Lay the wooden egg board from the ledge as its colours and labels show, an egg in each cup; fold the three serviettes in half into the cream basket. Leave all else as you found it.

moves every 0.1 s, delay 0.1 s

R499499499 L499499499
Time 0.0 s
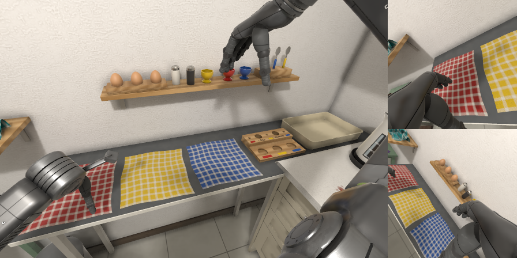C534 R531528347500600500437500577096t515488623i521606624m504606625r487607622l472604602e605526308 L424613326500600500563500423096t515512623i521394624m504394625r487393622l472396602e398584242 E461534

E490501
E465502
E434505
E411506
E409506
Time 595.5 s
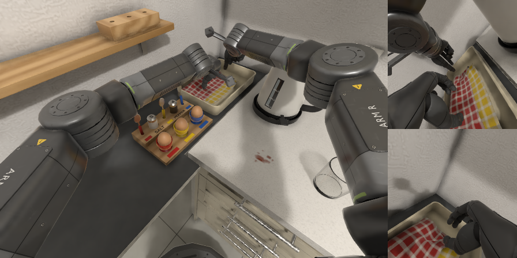C548 R541591427490595528542478588024t515527624i523566625m506566625r490540566l479539559e572541320 L518591394494592539449531420050t515485624i524421626m506421625r490460566l478461560e452554300 E489546

R517486492498501498500e513494496 L505485488503498496500
R515489493e510494498 L504488489502498496500
R511491494499500499500 L504491491502499497500
R508493496 L502494493501499498500
R504496497
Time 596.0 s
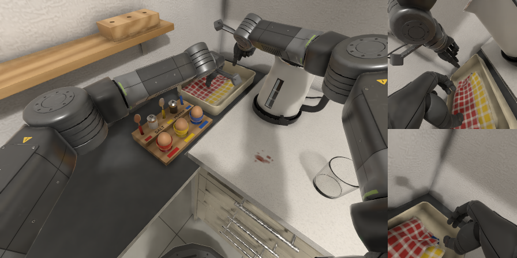C548 R548586424493596526543479588024t515527624i523566625m506566625r490540566l479539559e577538318 L521586390498591542453536419050t515485624i524421626m506421625r490460566l478461560e448553300 E489546

L500498497
hold
hold
R498495498e500508501 L499495498e503506499
R498487498e501517501 L500487498501500500500e507514496
R499479498e499520500 L500479498e512516493
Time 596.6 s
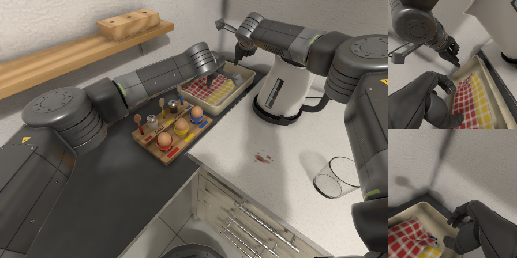C548 R549585424493596526543479588024t515527624i523566625m506566625r490540566l479539559e579541319 L521586389498591542453536419050t515485624i524421626m506421625r490460566l478461560e449556300 E489546

R501474498e494518500 L499475499e516512491
R500476498e489515500 L498477499e518507491
R499482499e485514499 L498483499e519505490
Re483514499 Le518506490
R499498499
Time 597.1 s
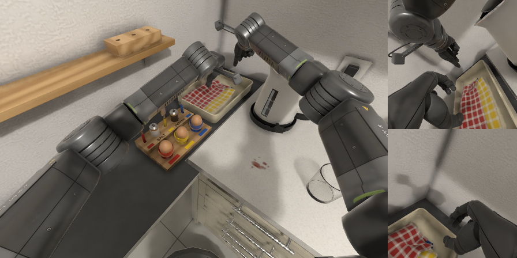C547 R548585427493596526542479588024t515527624i523566625m506566625r490540566l479539559e573559321 L520585392498591542453537420050t515485624i524421626m506421625r490460566l478461560e456570298 E489546

L500500498500500500500
L499499499
hold
hold
B498501500
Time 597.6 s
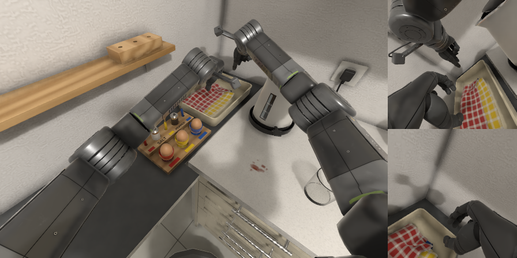C547 R548587427493596526543479588024t515527624i523566625m506566625r490540566l479539559e573561321 L520587393498591542453537419050t515485624i524421626m506421625r490460566l478461560e457572298 E489546

B492504502
B481508505
B469513508
B458518510
B450522511
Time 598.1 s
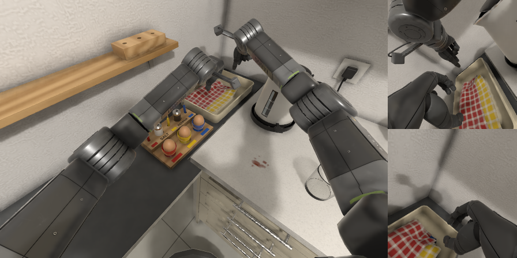C547 R548587426493596526543480588024t515527624i523566625m506566625r490540566l479539559e572561316 L520588391498591542453536419050t515485624i524421626m506421625r490460566l478461560e454573293 E489546

B445524513
B441525514
B440525514
B441525514
B444524513
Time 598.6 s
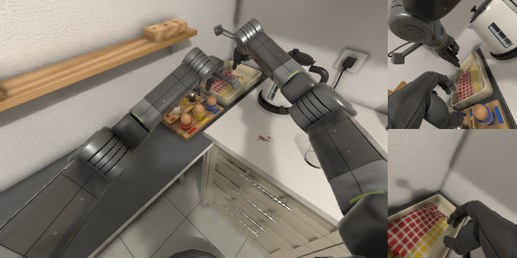C547 R548587427493596526543479588024t515527624i523566625m506566625r490540566l479539559e572561318 L520587393498591542453537419050t515485624i524421626m506421625r490460566l478461560e456572294 E489546

L499498498 B451521512
B458518510
B468514508
B478509505
B490504502
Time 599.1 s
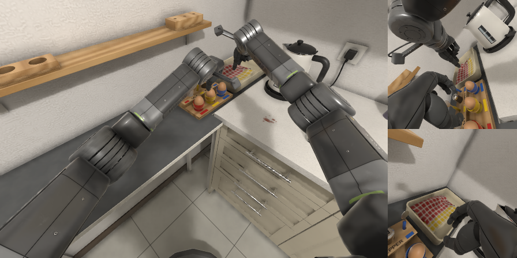C547 R548587428493596526543479588024t515527624i523566625m506566625r490540566l479539559e572561322 L521587394498591542453537420050t515485624i524421626m506421625r490460566l478461560e457572298 E489546

hold
hold
hold
hold
hold
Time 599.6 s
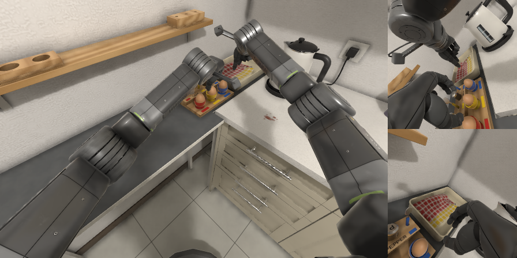C547 R548588427493596526543480588024t515527624i523566625m506566625r490540566l479539559e572561320 L520588393498591542453536419050t515485624i524421626m506421625r490460566l478461560e456572297 E489546

hold
hold
hold
hold
hold
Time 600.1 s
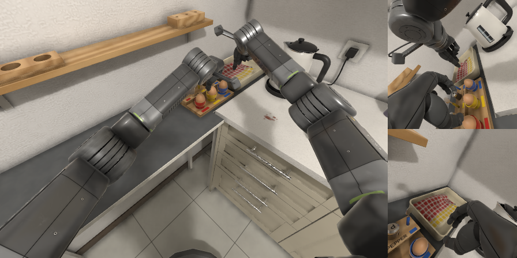C547 R548587427493596526543479588024t515527624i523566625m506566625r490540566l479539559e573561321 L520587393498591542453537419050t515485624i524421626m506421625r490460566l478461560e457572298 E489546

R499497495t500499500i500502500m500502500 L498498495t500502500i500499500m500498500
R500497492t500493500i500507500m500507500 L498497492t500507500i500493500m500493500e494499501
R500496489t500488500i500512500m500512500 L498496489t500513500i500488500m500487500e490499501
R499496487t500484500i500516500m500516500 L497495486t500516500i500484500m500484500e487499501
R500495483t500483500i500517500m500517500 L496496482t500513500i500487500m500487500e484500501
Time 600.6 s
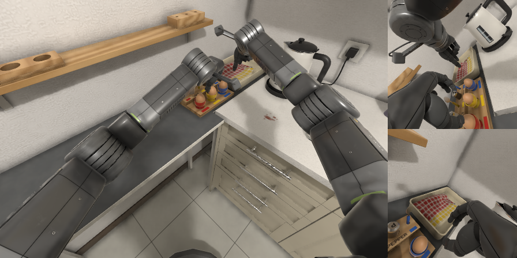C547 R548586425493596526543479588043t515518625i523576625m506576625r490540566l479539559e576563320 L520586390498591542453537420069t515495624i524411626m506411625r490460566l478461560e452573298 E489546

R500494481t500482500i500517500m500517500 L496496479t500508500e481497502
R500493479t500484500i500515500m500515500 L496495478e480495502
R499494479 L496494478e480492502
R500494479 L495494478e481490502
R500493480 L495495478e483489502
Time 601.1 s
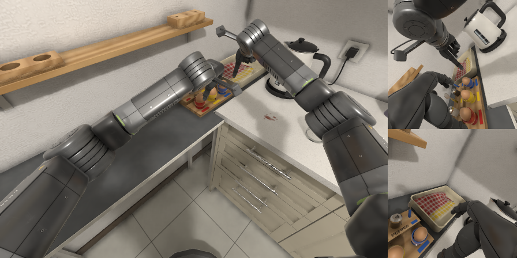C547 R549584416493596527543479588090t515494625i523599626m506599625r490540566l479539559e585565317 L518584380498590543453537420090t515506624i524401626m506401625r490460566l478461560e442570299 E489546

R500493480 L496494478e483487501
R500494480 L496495478e484487501
R500494479 L496494478e486491500
R500494479 L496496478
R500494481 L496494480
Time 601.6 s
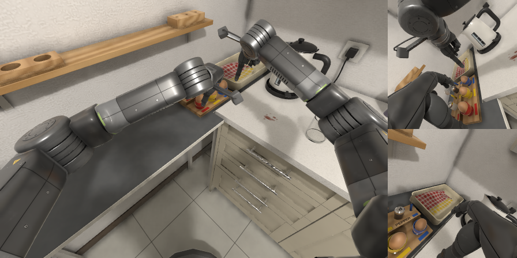C547 R549582407493596526543479588091t515494625i523600626m506599625r490540566l479539559e590566314 L517583371498590543453537420090t515506624i524401626m506401625r490460566l478461560e435566299 E489546

R500495484 L496495483
R499496487 L497496486
R499496489 L498497488
R499496491 L498497490
R500496493 L498497493
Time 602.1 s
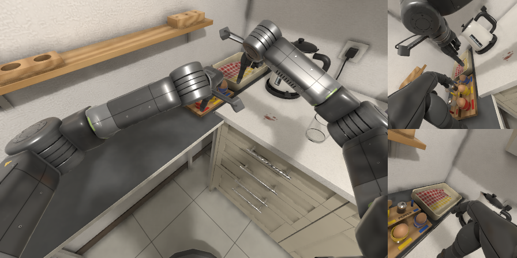C547 R549580399493596526543479588091t515494625i523600626m506599625r490540566l479539559e595567312 L516581363498591542453537420090t515506624i524401626m506401625r490460566l478461560e431567299 E489546

L498498496
L499499497
hold
hold
L499499499
hold
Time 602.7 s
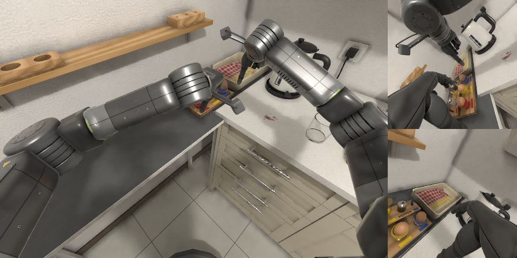C547 R549579398493596526543479588091t515494625i523600626m506599625r490540566l479539559e595567312 L515581361498591542453537419090t515506624i524401626m506401625r490460566l478461560e431567299 E489546

hold
hold
hold
R498499499
hold
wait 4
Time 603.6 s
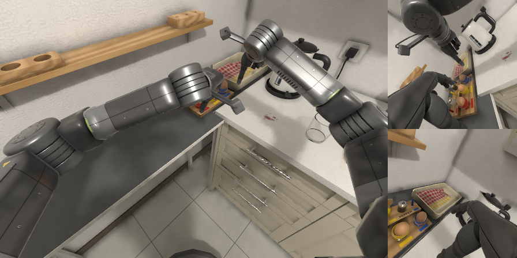C547 R549580398493596526543479588091t515494625i523600626m506599625r490540566l479539559e595567312 L515581361498591542453537419090t515506624i524401626m506401625r490460566l478461560e431567299 E489546

hold
hold
hold
hold
hold
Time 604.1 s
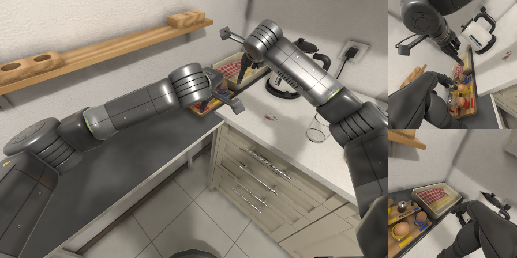C547 R549580398493596526543479588091t515494625i523600626m506599625r490540566l479539559e595567312 L515581361498591542453537419090t515506624i524401626m506401625r490460566l478461560e431567299 E489546

done
